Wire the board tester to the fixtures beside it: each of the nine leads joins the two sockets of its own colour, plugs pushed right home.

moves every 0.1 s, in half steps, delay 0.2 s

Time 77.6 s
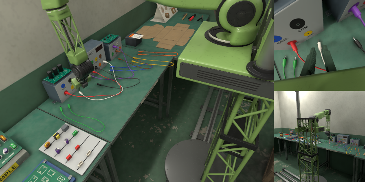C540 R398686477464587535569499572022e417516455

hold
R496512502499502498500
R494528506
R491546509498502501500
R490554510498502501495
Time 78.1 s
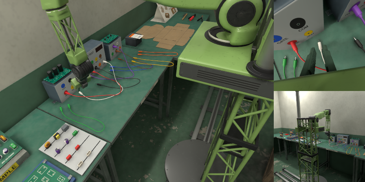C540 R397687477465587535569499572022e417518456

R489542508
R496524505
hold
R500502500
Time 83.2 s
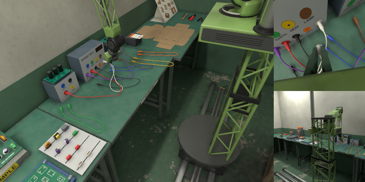C540 R439679541464587534569500572012e455509521

R537470585498488501500
R540468590498488501500
R542466591500488500500
R541466592500488500500
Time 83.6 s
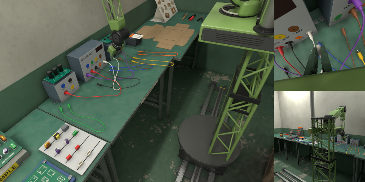C540 R446674556462587531564500577012e463503542

R540474594500486500500
R536480596500486500500
R527496597500488500500
R517514593500490500500
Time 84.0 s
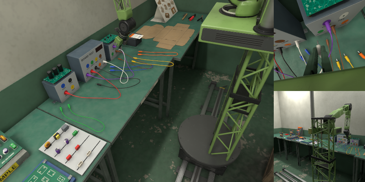C540 R455667578459587527555500584012e476497565

R504530579500492500500
R497530561500494500500
R497520536500496500500
R498512517
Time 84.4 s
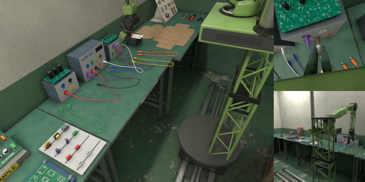C540 R457671594457587524550501587012e485501580

R499504507
hold
hold
hold
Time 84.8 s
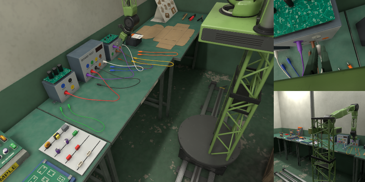C540 R457673598457587523548501587012e485503582

R494498501503498501500
R489498504
R487498505
R486498508
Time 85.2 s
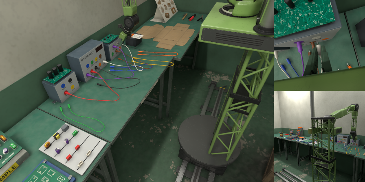C540 R456673598456587524548500588012e485503582

R484500509
R482500510
R482500510
R482500510
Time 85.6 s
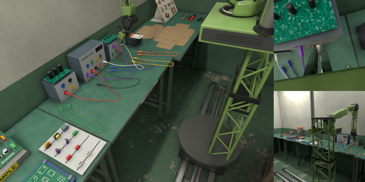C540 R453673600457587524548500588012e485503582

R484500509
hold
hold
hold
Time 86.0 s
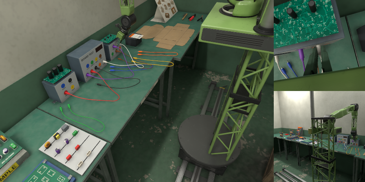C540 R452673601457587523548500588012e485503581

R495500503
R498500501501500502510
R500500500501500502507
hold
hold
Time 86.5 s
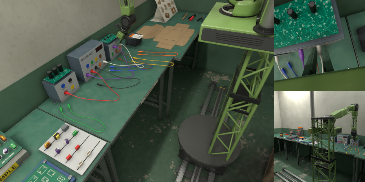C540 R452673601457587524548500588019e485503581

R502498499
R507488496
R516478491
R533478477
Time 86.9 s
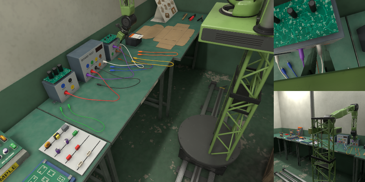C540 R453671600456587524548500588019e485502581

R555488463
R569504451
R577518445500500500503
R579534441
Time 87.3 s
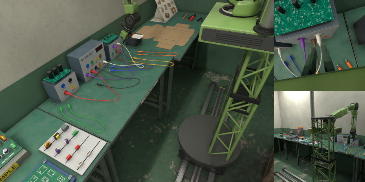C540 R463669593456587524548500588019e486499581

R578544442
R574550444
R571550446
R561542453
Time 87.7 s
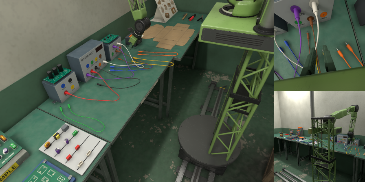C540 R480678581456587524548500588022e483512583

R547532465
R530522479
R515512490
R504504495
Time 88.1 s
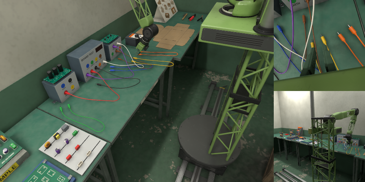C540 R490685573456587524548500588022e481524585

hold
R500500500
hold
R501500497500500500496
R498502488
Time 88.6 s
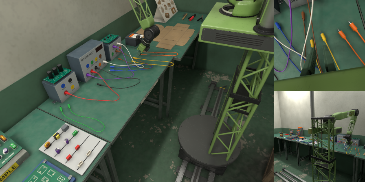C540 R491686572456587524548500588022e481525585

R497504477
R495510466
R491516466500502500500
R481526485
